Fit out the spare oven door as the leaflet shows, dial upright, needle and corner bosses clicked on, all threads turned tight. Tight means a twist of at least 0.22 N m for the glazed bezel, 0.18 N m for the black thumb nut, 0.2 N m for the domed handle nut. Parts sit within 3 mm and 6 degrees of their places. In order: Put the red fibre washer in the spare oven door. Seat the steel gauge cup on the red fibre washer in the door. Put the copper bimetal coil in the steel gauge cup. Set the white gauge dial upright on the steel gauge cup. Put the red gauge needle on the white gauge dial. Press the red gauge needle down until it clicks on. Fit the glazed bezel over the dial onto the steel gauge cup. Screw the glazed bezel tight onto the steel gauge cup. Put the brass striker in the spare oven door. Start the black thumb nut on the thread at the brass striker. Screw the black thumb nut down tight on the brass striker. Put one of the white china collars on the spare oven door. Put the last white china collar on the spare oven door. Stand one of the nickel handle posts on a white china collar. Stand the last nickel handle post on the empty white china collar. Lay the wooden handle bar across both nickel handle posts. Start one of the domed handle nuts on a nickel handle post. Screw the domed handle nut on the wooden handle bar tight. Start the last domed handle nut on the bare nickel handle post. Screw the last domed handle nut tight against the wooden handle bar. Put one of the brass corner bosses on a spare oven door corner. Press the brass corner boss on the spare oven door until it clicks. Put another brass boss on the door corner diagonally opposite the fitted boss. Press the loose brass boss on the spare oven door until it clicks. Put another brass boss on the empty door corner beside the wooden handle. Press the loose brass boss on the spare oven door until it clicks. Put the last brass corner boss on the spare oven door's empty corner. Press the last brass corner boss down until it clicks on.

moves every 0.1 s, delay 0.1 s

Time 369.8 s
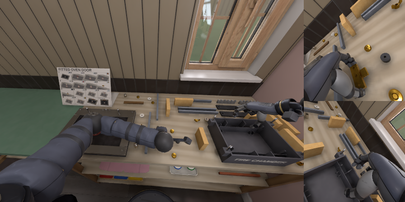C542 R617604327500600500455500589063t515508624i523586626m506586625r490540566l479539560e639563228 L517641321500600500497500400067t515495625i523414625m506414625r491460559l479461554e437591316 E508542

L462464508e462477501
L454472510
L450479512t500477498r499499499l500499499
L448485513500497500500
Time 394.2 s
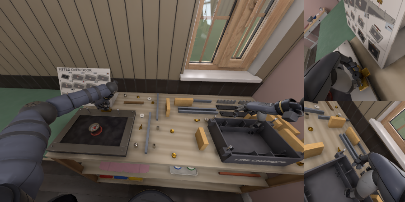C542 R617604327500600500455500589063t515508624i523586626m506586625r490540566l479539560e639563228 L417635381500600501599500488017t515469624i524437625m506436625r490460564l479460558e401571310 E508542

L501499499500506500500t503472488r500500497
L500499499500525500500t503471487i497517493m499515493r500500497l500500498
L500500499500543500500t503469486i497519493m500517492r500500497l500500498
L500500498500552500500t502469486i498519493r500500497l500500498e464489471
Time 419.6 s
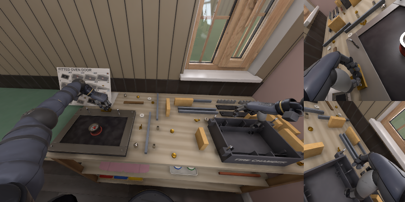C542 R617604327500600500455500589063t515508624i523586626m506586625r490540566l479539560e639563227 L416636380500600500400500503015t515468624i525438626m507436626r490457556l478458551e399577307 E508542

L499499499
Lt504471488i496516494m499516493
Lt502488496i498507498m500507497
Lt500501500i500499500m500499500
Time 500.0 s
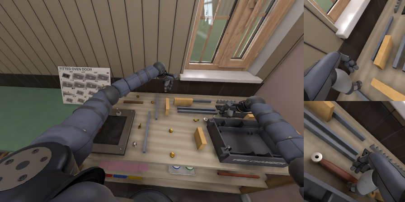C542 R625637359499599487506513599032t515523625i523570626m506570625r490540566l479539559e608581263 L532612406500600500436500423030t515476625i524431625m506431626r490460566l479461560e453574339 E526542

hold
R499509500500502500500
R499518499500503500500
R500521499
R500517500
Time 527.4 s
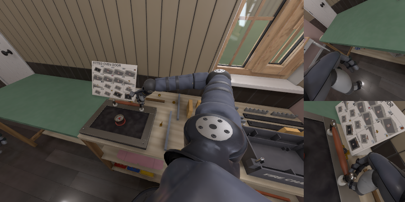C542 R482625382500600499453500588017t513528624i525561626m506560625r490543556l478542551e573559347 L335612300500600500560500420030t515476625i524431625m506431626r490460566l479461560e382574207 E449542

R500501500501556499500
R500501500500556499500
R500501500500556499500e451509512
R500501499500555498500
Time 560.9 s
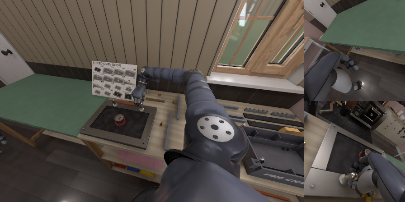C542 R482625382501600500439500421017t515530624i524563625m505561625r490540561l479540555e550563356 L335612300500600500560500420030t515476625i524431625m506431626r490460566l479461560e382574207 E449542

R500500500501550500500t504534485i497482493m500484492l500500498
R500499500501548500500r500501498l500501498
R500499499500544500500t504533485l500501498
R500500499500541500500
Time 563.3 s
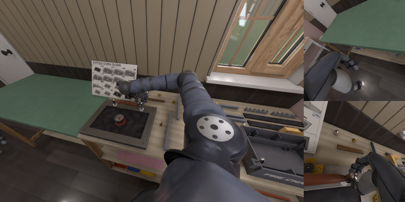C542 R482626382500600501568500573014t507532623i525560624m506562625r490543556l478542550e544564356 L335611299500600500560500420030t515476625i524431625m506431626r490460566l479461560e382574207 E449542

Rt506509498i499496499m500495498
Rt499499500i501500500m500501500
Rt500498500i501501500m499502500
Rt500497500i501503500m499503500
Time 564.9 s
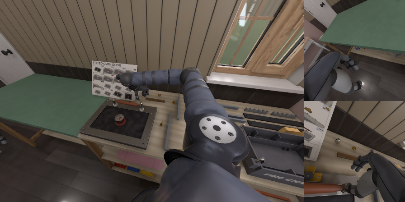C542 R483616390500600500558500581041t515519624i524575625m506576625r490540565l478540558e547561357 L336612300500600500560500420030t515476625i524431625m506431626r490460566l479461560e382574207 E449542

R508509551500472500500l500499501
R508512551500470501500
R508513551501469501500
R508514551501469501500
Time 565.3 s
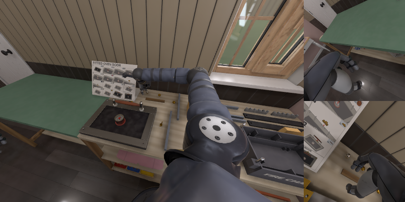C542 R486619409501600499525501597041t515519624i524575625m506576625r490540566l479539559e555560355 L336612299500600500560500420030t515476625i524431625m506431626r490460566l479461560e382574207 E449542

R508516550500470501500
R508518548500472501500
R506521542501476501500e485507503
R505522535502482501500e479509504
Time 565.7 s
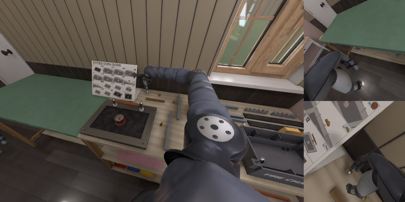C542 R490627432501600498478502597041t515519624i524575625m506576625r490540566l478539560e555562355 L336612300500600500560500420030t515476625i524431625m506431626r490460566l479461560e382574207 E449542

R503521522502489501500
R502520509501494500500
R501513502
hold
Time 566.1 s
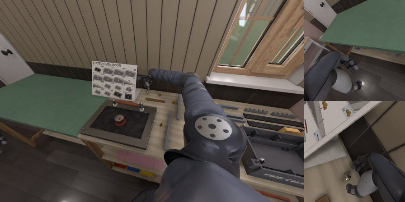C542 R491635441501600500463500593041t515519624i524575625m506576625r490540566l478539560e547567356 L336612299500600500560500420030t515476625i524431625m506431626r490460566l479461560e382574207 E449542

R499501500
hold
hold
R500503502
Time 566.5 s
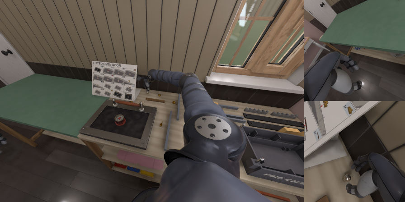C542 R491636441500600500463500593041t515519624i524575625m506576625r490540566l478539560e547567356 L336612300500600500560500420030t515476625i524431625m506431626r490460566l479461560e382574207 E449542

R500506504
R500515503
R500522501
R500522500
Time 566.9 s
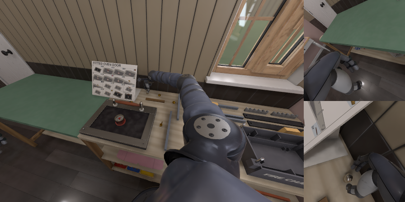C542 R491641442500600500463500593041t515519624i524575625m506576625r490540566l478539560e544569356 L336612300500600500560500420030t515476625i524431625m506431626r490460566l479461560e382574207 E449542

R501515500
R500508499
hold
R500500500
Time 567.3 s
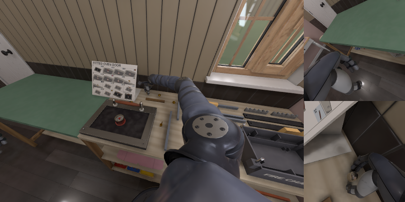C542 R491646442500600500463500593041t515519624i524575625m506576625r490540566l478539560e542573355 L336612300500600500560500420030t515476625i524431625m506431626r490460566l479461560e382574207 E449542

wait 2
Rt500503500i500497500m500497500
Rt500504500i500496500m500496500
Rt500504500i500496500m500496500
Rt500503500i500496500m500496500
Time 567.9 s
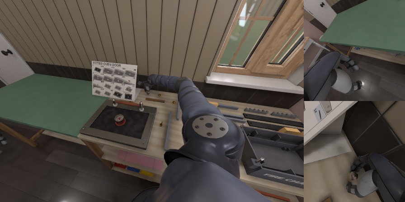C542 R491646442500600500463500593038t515520624i524573625m506574625r490540566l478539560e542573355 L336612300500600500560500420030t515476625i524431625m506431626r490460566l479461560e382574207 E449542

Rt500503500i500496500m500496500
Rt500503500i500496500m500496500
Rt500503500i500496500m500496500
Rt500503500i500496500m500496500
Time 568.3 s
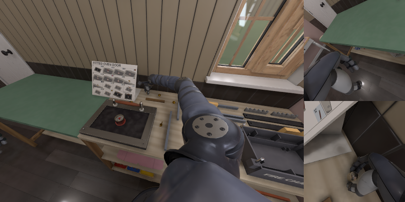C542 R491646442500600500463500593029t515524624i524568625m506569625r490540566l478539560e542573355 L336612300500600500560500420030t515476625i524431625m506431626r490460566l479461560e382574207 E449542

Rt500503500i500496500m500496500
Rt500504500i500496500m500496500
Rt500499500i500501500m500496500
Rt500501500i500499500m500501500
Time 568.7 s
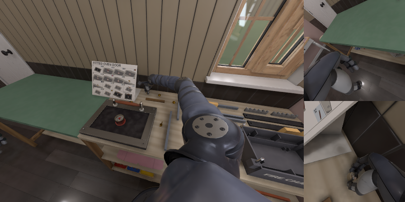C542 R491646442500600500463500593021t515527624i524563625m506564625r490540566l478539560e542573355 L336612300500600500560500420030t515476625i524431625m506431626r490460566l479461560e382574207 E449542

Rt501508498i499496499m500498499r500500499l501500499
Rt502516496i499492498m500495498r500500497l501500497
Rm500494498
Ri499492498m500494498r500500497l501500497
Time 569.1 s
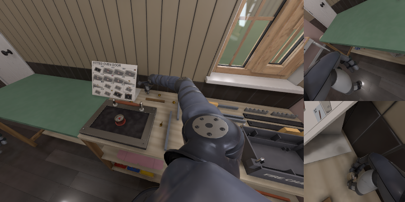C542 R491646442500600500463500593019t515528624i524563625m506563625r490540565l479539558e542573355 L336612300500600500560500420030t515476625i524431625m506431626r490460566l479461560e382574207 E449542

R500498500i498491498r500500497l501500497
R500488500t501514496i498491497r500500497
R500476499t501515496m500494498r500500497l500500498
R499462497r500500497l500500498
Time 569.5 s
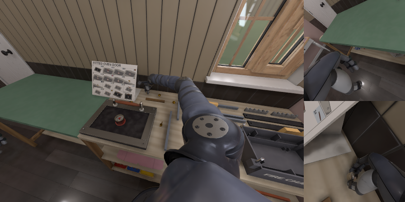C542 R491646442500600500463500593018t515529624i524563626m506562625r490540561l480539555e543572355 L336612299500600500560500420030t515476625i524431625m506431626r490460566l479461560e382574207 E449542

R497453493t502517495i499491497m500493497l500501498
R494448489t502519494i499490497r500501498e518476500
R491449483m500492497l500501499e517477499
R488453476t502519494r499501499l500501499
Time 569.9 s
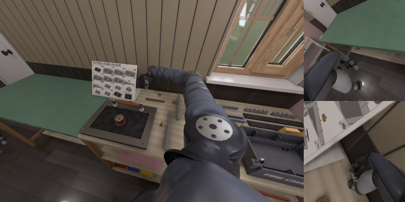C542 R490626439500600500463500593018t515529624i524562625m506562625r491540558l479540552e550563356 L335612299500600500560500420030t515476625i524431625m506431626r490460566l479461560e382574207 E449542

R485459470r499501499
R481466465
R476473461m499492496r500501499l500501499
R471480459
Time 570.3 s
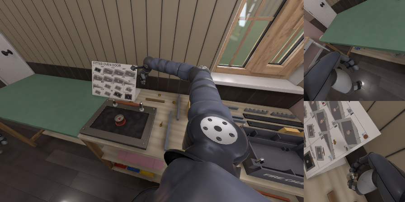C542 R484609427500600501463499593018t515529624i524563625m507562625r490541557l479541552e557558354 L335612300500600500560500420030t515476625i524431625m506431626r490460566l479461560e382574207 E449542

R466487459
R461493462r500502499e484496505
R458498465e476497507
R455502471e468499507
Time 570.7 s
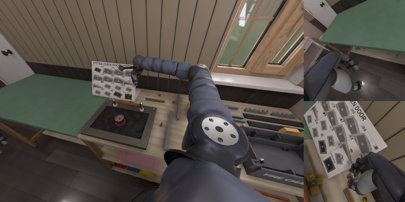C542 R469602410500600501463499593018t515529624i524563625m506562625r490542556l478542551e554556355 L335612300500600500560500420030t515476625i524431625m506431626r490460566l479461560e382574207 E449542

R453504476499498500500e464501506
R456505482499488500500e470501504
R463507486500478500500e480502502
R471507491500470501500e489503501
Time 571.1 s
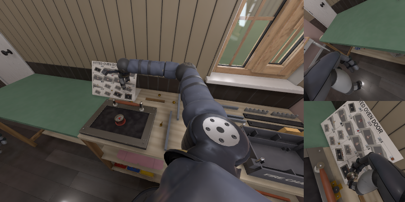C542 R450603400501600500457500590018t515529624i524563625m506562625r490543556l478542551e540556357 L336612300500600500560500420030t515476625i524431625m506431626r490460566l479461560e382574207 E449542

R476508494500466501500
R480509496500465501500
R481510496500465501500
R482512496500465501500
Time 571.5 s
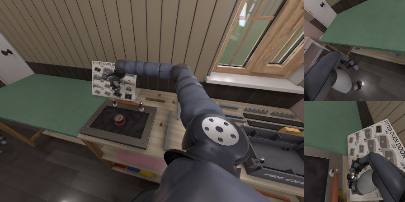C542 R439607396501600500420501560018t515529624i524563625m506562625r490543556l478542551e535558358 L335612300500600500560500420030t515476625i524431625m506431626r490460566l479461560e382574207 E449542

R483514497500465501500
R486518498500465500500
R489522498500467500500
R493523498501476501500
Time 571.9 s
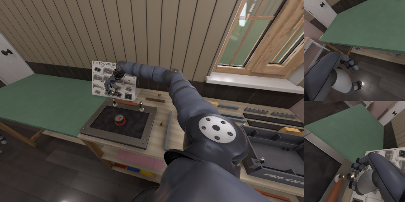C542 R432612395500600500402500520018t515529624i524563625m506562625r490543556l478542551e525564357 L336612300500600500560500420030t515476625i524431625m506431626r490460566l479461560e382574207 E449542

R498521499501486501500
R501512499501494500500t503519494i498489496
hold
R500499500
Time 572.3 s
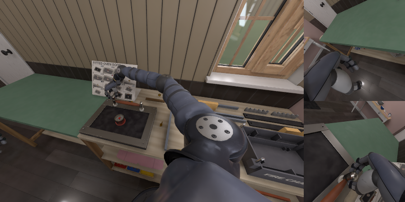C542 R430622394500600500401500489018t515529624i524563625m506562624r490543556l478542551e518569355 L336612299500600500560500420030t515476625i524431625m506431626r490460566l479461560e382574207 E449542

R500499501500500500500
R500499500
R500499500
R499499501
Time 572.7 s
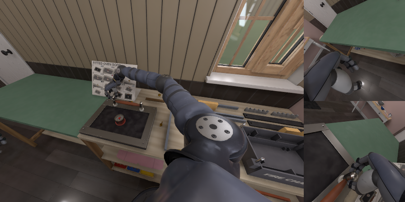C542 R430622395500600500401500489018t515529624i524562625m506561624r490543556l478542551e518569355 L336612299500600500560500420030t515476625i524431625m506431626r490460566l479461560e382574207 E449542

R498500502
R498502501
R499504500
R500505500
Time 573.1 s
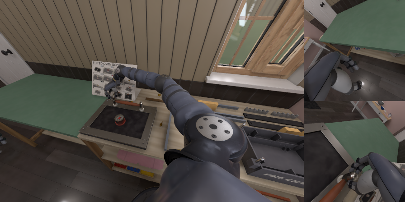C542 R429622395500600500401500489018t515529624i524562625m506561624r490543556l478542551e517569355 L336612300500600500560500420030t515476625i524431625m506431626r490460566l479461560e382574207 E449542

R501505500
R500505500
R500504500
hold
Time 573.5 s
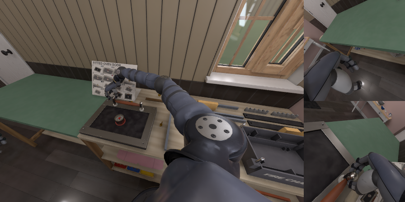C542 R429624395500600500401500489017t515529624i525562625m506561624r490543556l478542551e516570355 L336612300500600500560500420030t515476625i524431625m506431626r490460566l479461560e382574207 E449542

Rm500494498
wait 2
R500502500500512500500e512495503
R500501500500527500500
R500501500500535500500
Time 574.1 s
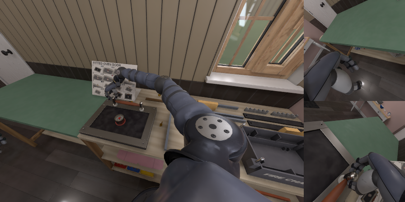C542 R429625395500600500400500495017t515529624i525562625m506561624r490543556l478542551e518570355 L336612300500600500560500420030t515476625i524431625m506431626r490460566l479461560e382574207 E449542

R500501500500536500500
R500501500500536500500
R499501500500537500500e500505500
R499501500500541500500e494517497
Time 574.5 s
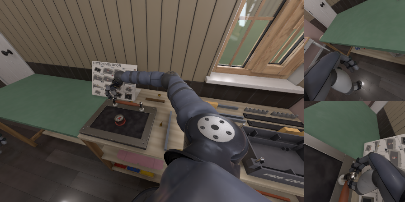C542 R429625395500600500411500545017t515529624i525562625m506561624r490543556l478542551e525565357 L335612300500600500560500420030t515476625i524431625m506431626r490460566l479461560e382574207 E449542

R499501500500546500500
R499501500500550500500
R498501501500552500500
R498500501500552500500
